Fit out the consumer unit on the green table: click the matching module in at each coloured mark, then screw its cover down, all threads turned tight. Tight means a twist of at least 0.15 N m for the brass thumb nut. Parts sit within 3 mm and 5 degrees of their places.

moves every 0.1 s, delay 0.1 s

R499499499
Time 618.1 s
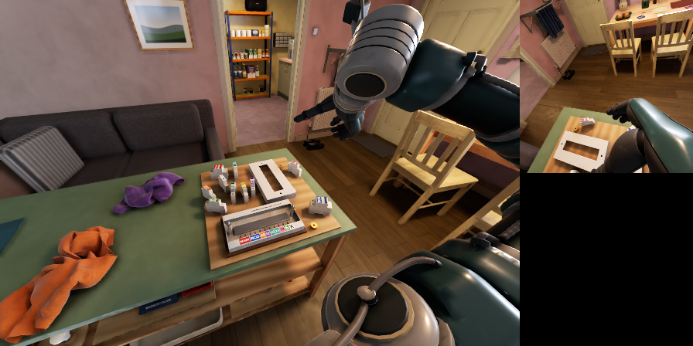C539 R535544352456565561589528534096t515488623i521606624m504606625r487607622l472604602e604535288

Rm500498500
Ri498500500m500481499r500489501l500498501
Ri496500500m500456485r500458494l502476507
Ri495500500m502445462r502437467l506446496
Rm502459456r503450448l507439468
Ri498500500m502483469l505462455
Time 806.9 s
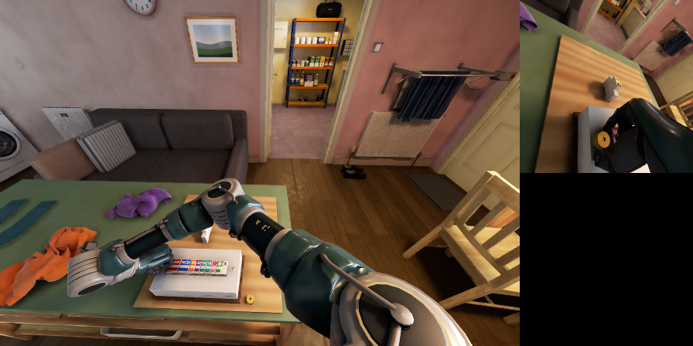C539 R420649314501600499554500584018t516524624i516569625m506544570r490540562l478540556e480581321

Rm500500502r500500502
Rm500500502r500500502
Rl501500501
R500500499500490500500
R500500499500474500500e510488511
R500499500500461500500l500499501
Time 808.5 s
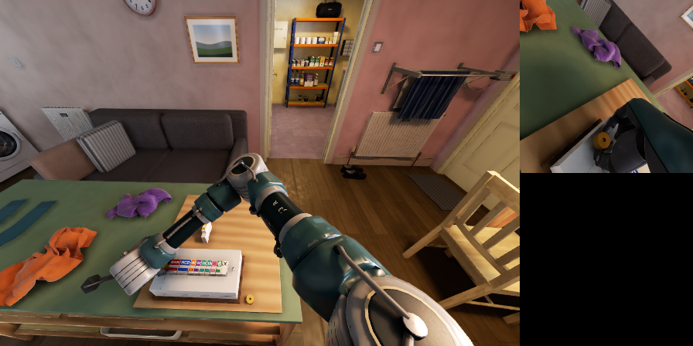C539 R420650314501600499464501593016t515525624i515569626m506544574r490541566l478539560e495571332

Rt500504500i500494500
Rt500499500i500498499
Rt501509498i502488497m500500499r500500499l500500499
Rt502520493i504479492m500500497r500500497l501500497
Rt503528490i505472488
R499499498m500500497r500500497l501501497
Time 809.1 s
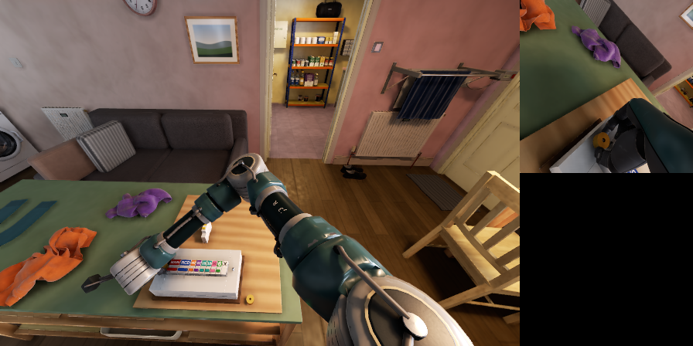C539 R420650314501600499464501593009t515529624i516563625m506544572r490541564l479539558e494571332

Rm500500497r500500497l501501497
Rm500500497
R499499498500502500500t504526490m500500497r500500497l500500498
R500499498500511500500
R500499498500520500500t505526490m500500497r500501497l500500498e486505492
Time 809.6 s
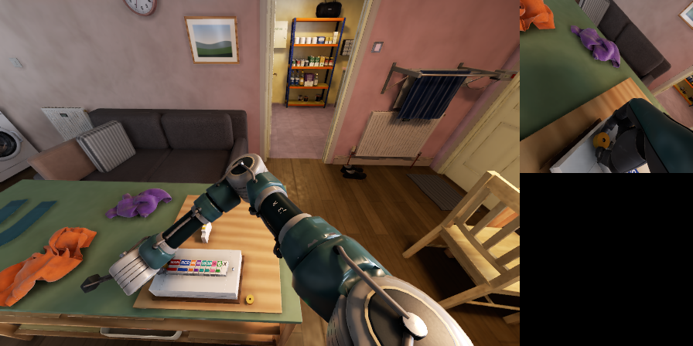C539 R420650314501600499466501594009t514530624i518563625m506544567r490540560l479540554e494571332

R499499498500516500500
Rt507526490m500500497r500501498l500501498
hold
Rm500501498r499501499l500501499
R499499498500502500500
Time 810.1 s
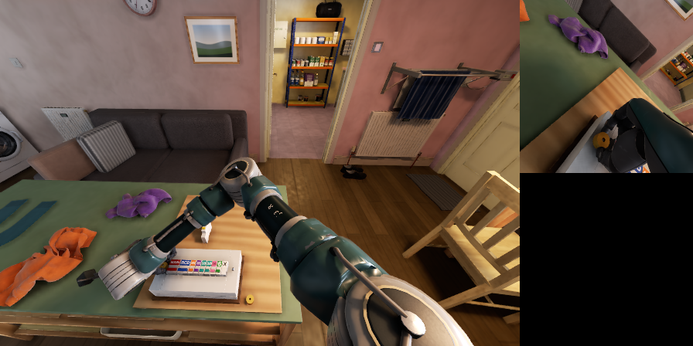C539 R420650314501600499483501599008t513530624i518563625m506544564r490542557l478541551e490572330

R499499498500512500500
R499499498500520500500t509526490r500501499l500501500
R499499498500517500500
hold
hold
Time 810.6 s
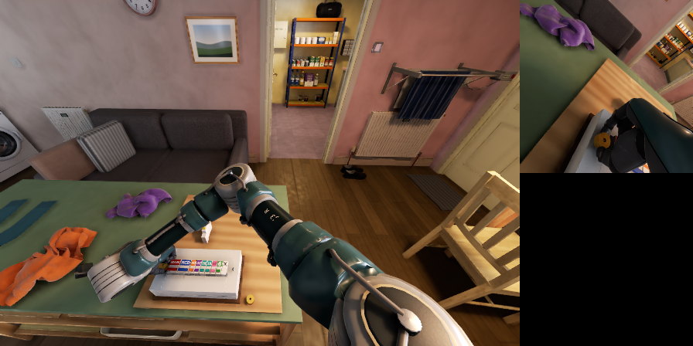C539 R420650314501600499503501600008t512531623i518562625m506545563r490543556l478542551e488575328

R500499498501508500500t511530487i503470486
R500499498501515500500t511533485i504467483
R500499498500513500500t512535483i505465482
hold
Rt513535484
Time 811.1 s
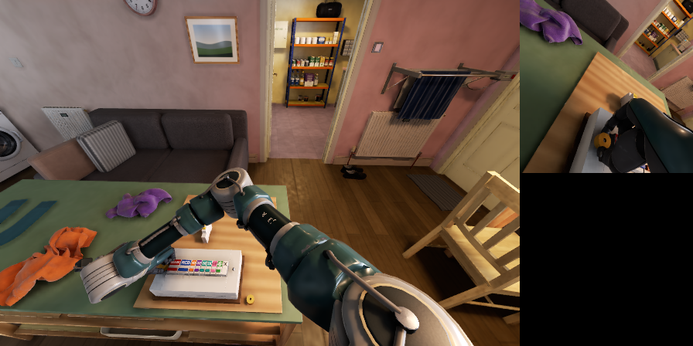C539 R420650314501600499518501598007t512531623i516562625m506545563r490543556l478542551e486577326

hold
hold
Rt514536483i506466483
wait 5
Rt508519494i502481494
Rt499500500i500499500
Rt500499500i500501500
Rt501499500i500501500
Rt501498499i500501499
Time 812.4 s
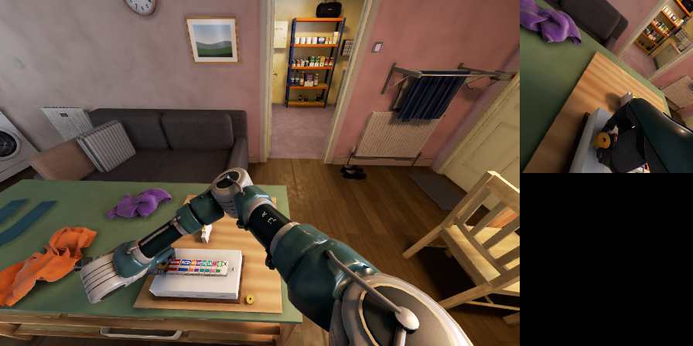C539 R420650314501600499518501598011t512529624i516565626m506545563r490543556l478542551e486577326

Rt501498500i500502500
Rt501495500i499504499m500499504r500498503l501498502
Rt502496501i499504500m500499506r500497504l500499503
Rt502498501i499502500m500500506r500498506l501498505
Rm500500506l500500504
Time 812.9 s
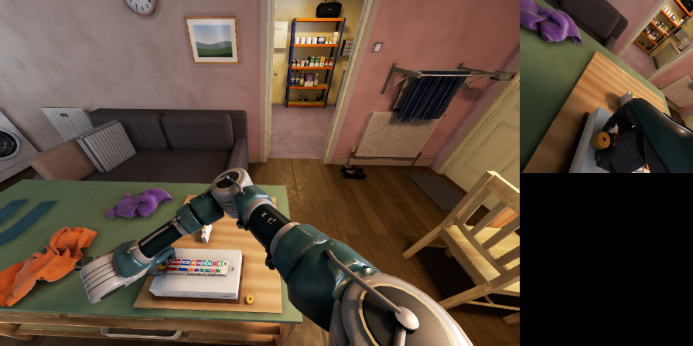C539 R420650314501600499518501598017t514525624i515569625m506544567r490540559l478541553e485577326

Rm500500505l500500502
Rm500499504r500500502l500500502
Rm500500502r500500502
R500500499500492500500m500500502r500500502l500500502
R500500499500477500500r500500502e510488509
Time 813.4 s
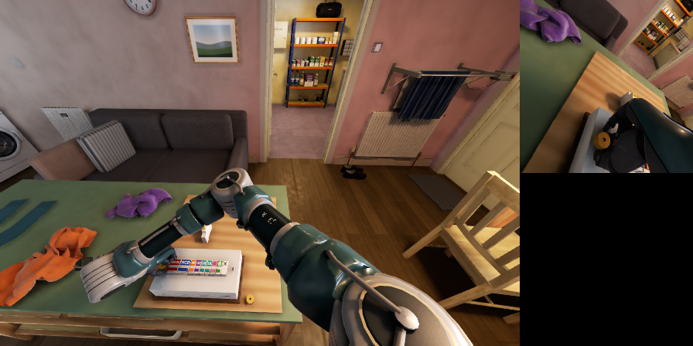C539 R420650314501600499517501598017t514525624i515569625m506543573r490540564l478540558e485577326

R500499500500466500500l501500501
R500499500500462500500
R500499499500469500500l501499501
R500499498500484500500
hold
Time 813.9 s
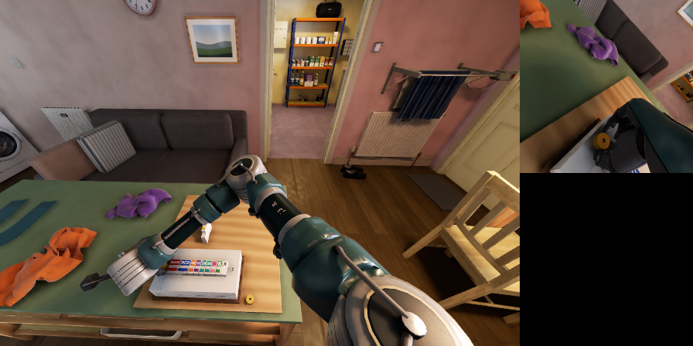C539 R420650314501600499465501594017t514525624i515569625m506543574r490540566l479539559e494572332

hold
R500500499
hold
hold
R500500499
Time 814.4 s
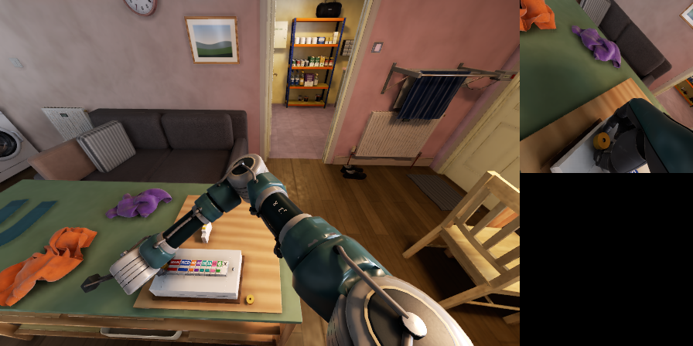C539 R420650314501600499464501593017t514525624i515569625m506543574r490540566l479539560e495571332

R500500500
hold
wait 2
Rt501503500i500497500
Rt501505500i500495500
Rt501505500i500495500
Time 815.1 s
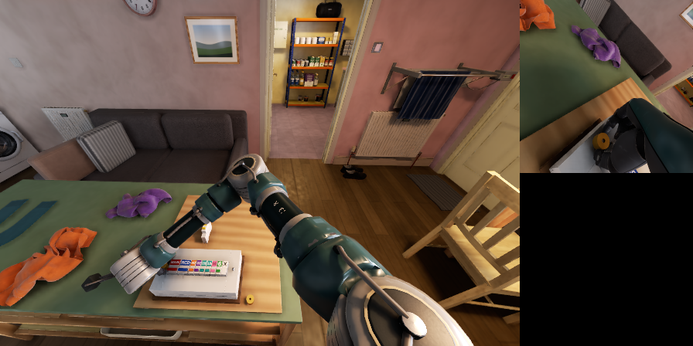C539 R420650314501600499465501593015t515526624i515568626m506543574r490540566l479539560e495571332

Rt500499500i500494500
R500500499t500499500i500494500
Rt501509498i501492498m500500499
Rt503527491i504478491m500500497r500501498l500500498
Rt505540482i507466482r500500497
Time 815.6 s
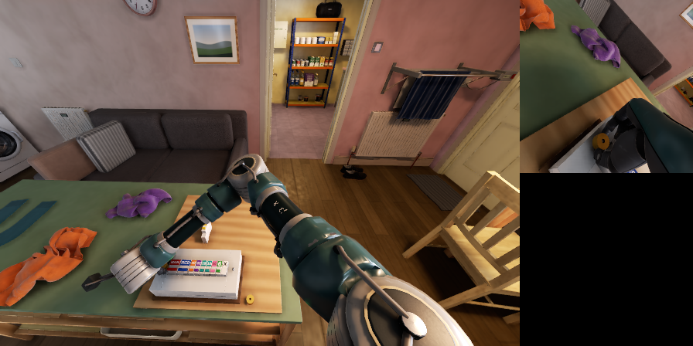C539 R420650314501600499465501593011t515527625i515562626m506543574r490540566l479539559e495571332

Rt506542479i508463478m500500497r500500497l501500497
Rt506542479i508462478m500500497r500500497
Rm500500497r500500497l501501498
Rm500500497r500500497l500500498
Rm500500497r500500497l500500498
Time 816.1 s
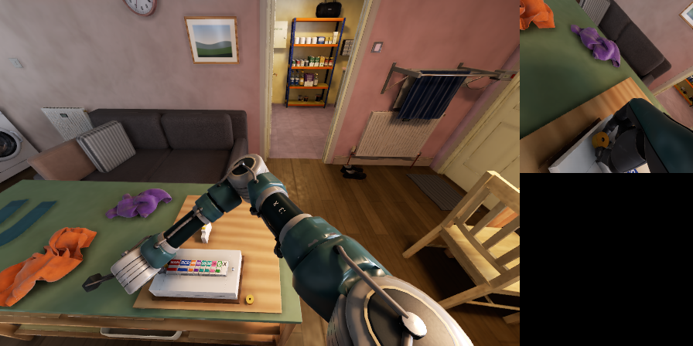C539 R420650314501600499465501594007t514530624i515561625m507544569r490540561l479540555e495571332

hold
Rm500500497r500501497l500501498
hold
R498499498500501501500m500500497l500501498
R499499498500510501500e492501496
R499499498500519500500m500501498r499501499l500501499
R498499498500516500500
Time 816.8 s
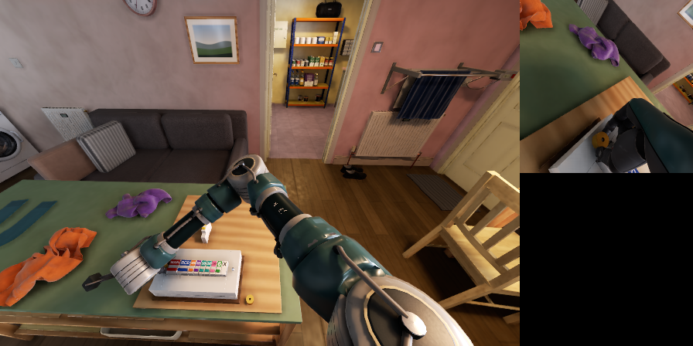C539 R420650314500600499469501595007t513531624i516561625m507544564r490541557l478541552e494572332

R498499498500508500500
Rt511540480r500502499
hold
R499499498500501500500
R499499498501511500500t513540480
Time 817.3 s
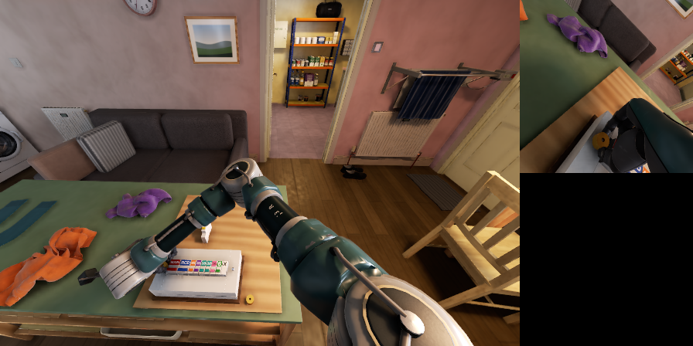C539 R420650314501600499484501599006t510532623i516561625m507545563r490543556l478542551e491573330

R499499498501520500500
R498499498500516500500
R498499498500507500500
Rt517539480
hold
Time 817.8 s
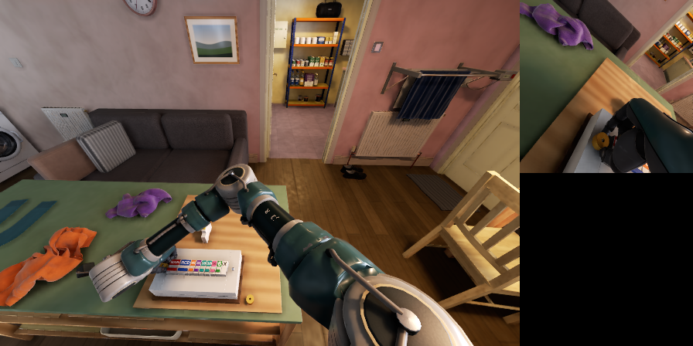C539 R421650314501600499503501600005t508533623i516560625m507545563r490543556l478542551e488576328

hold
hold
Rt518539479i508464479
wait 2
Rt510521493i503480492
Rt499500500i501500500
Rt500499500i501501500
Rt500499500i500501500
Rt502499500i500501500
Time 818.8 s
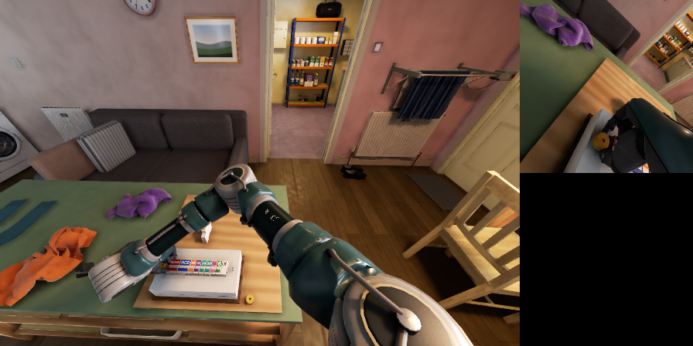C539 R420650314501600499503501600009t507530623i516563625m507545563r490543556l478542551e488576328

Rt502498500i500501500
Rt505493500i500506500m500499504r500498504l500499502
Rt507494501i499507500m500498507r500499503l501497503
Rt506496501i499505500m500498507r500498507l501498505
Rt503500501i499500500m500500506r500500504l500499503
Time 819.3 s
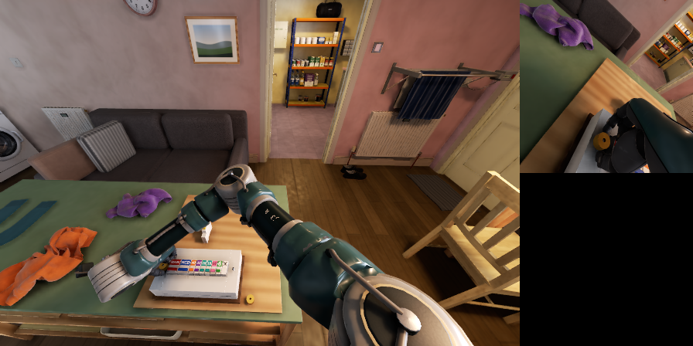C539 R420650314501600499503501600018t513524624i515569625m507543568r490542559l478539554e488576328

Rm500500502r500500504l500500502
Ri500499500m500500502r500500502l500500502
Rt501501500m499500502r500500502
Rl501500502
Rm500501502r500499501l501500502
Rr500499501
Rr500499501l500500501
hold
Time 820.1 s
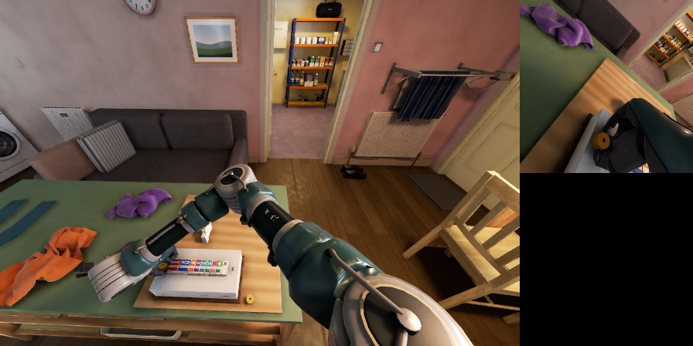C539 R420650314501600499503501600017t515525625i515569625m507543574r490540566l479539560e488576328

hold
R499499498
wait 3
R500499498500489500500e504492504
R499500498500478500500
R499499499500472500500
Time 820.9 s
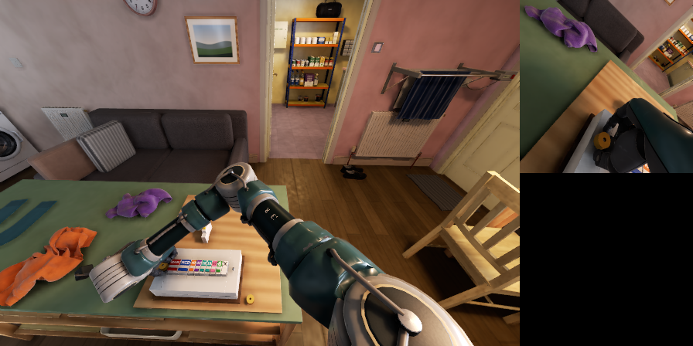C539 R420650314501600499494501600017t515525625i515569625m507543574r490540566l479539560e488575328

R499500499500473500500
R499499499500483500500
hold
R499499498500499500500
hold
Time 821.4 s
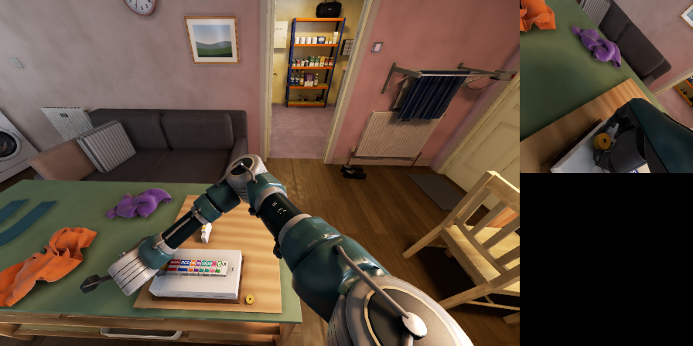C539 R420650314501600499464501593017t515525625i515569625m507543574r490540566l479539560e494571332

Rt500503500i500498500
Rt500505500i500495500
Rt500505500
Rt500501500i500495500
Rt500499500i500495500
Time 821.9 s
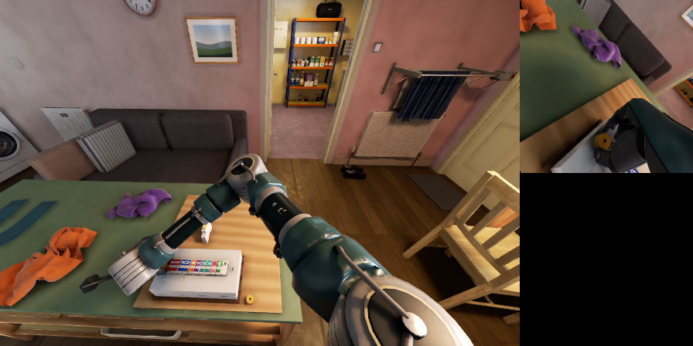C539 R420650314501600499464501593012t515528625i515565625m507543574r490540566l479539560e494571332

Rt500508498i501493498
Rt502523493i503481493m500500497r500500498l500501498
R500500498t503533487i505473487r500500497l501500497
Rt503533486i505472487m500500497l501501497
Rt502529489i504475489m500500497r500500497l501501497
Rt502529488i503474488m500500497r500500497
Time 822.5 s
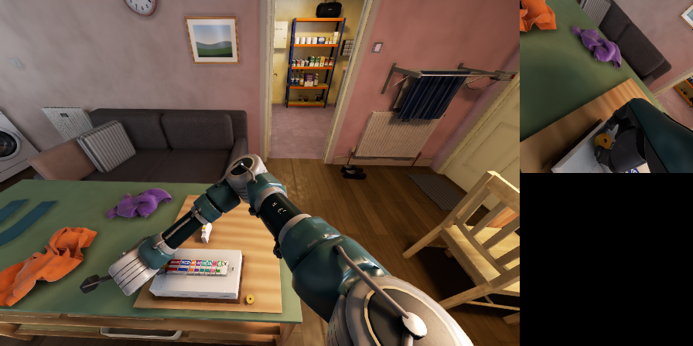C539 R420650314501600499464501593007t516531624i518562625m507544571r490540563l479540557e494571332

Rt503533486i502470486m500500497l500500498
Rt504536483i502467483m500500497r500500497l500500498
Rt505540480i505464480m500500497l500500498
Rt506540479m500500497r500501497l500501498
R502500500500501500500m500500497l500501498
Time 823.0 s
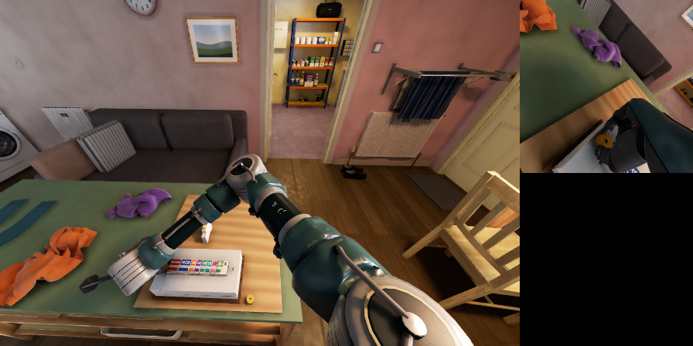C539 R419650314501600499464501593006t516532624i517561625m507544566r490540559l479540553e494571332

R503499500500508500500m500501498
R503499500500514500500t504538480m500501498r500501499l500501499e491503495
R503500500500512500500
hold
Ri507464479r499501499
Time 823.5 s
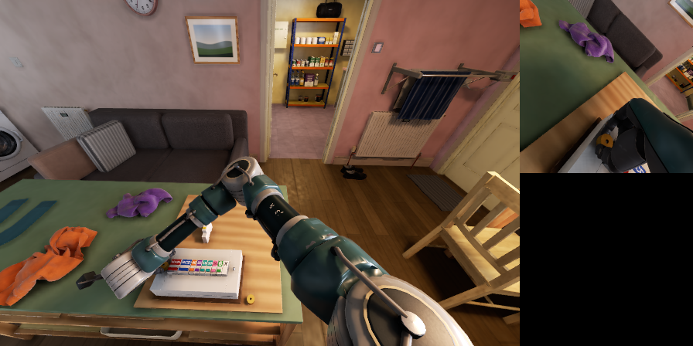C539 R420650313500600499477501597005t515533623i516561625m507545563r490542557l478542551e492572331

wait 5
Rt503521492i503480492
Rt500501500i500499500
Rt500499500i500501500
Rt499499500i499501500
R503500500t499499499i499501499
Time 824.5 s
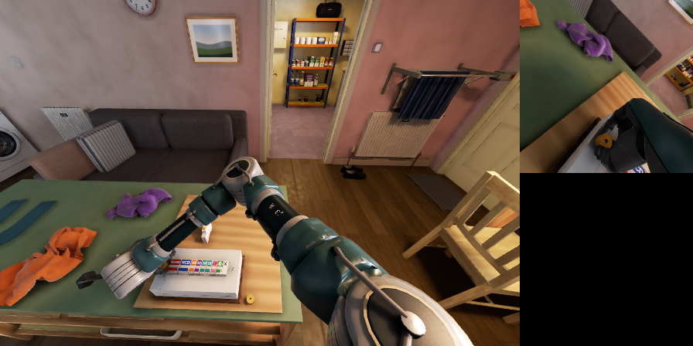C539 R420650313500600499477501597009t516530624i517563625m507545563r490542556l478542551e492572331

Rt499499499i500501499
Rt499495500i499505500m500499504r500500503l501498502
Rt499495500i499506500m500499506r500499504l500499503
Rt499496501i499505501m500500506r500498507l501498505
Rt499499501i499500501m499500506l500499504
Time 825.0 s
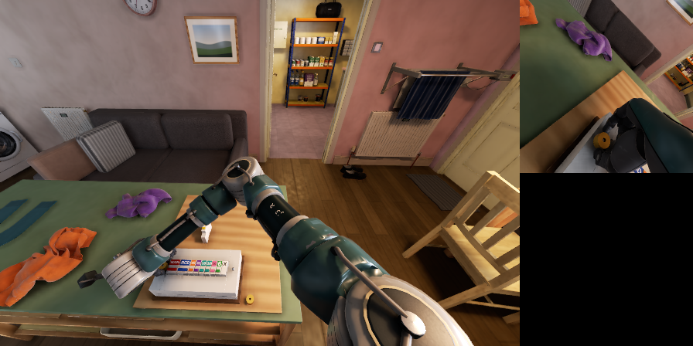C539 R420650314500600499478501597016t515525624i516569625m507544566r490542558l478541553e492572331

Rm499500506r500500504
Rt500501500i500498500m500499504r500500502l500500502
Rm500500502r500500502
Rm500500501r500500502l501500502
hold
R500500499500496500500r500500501
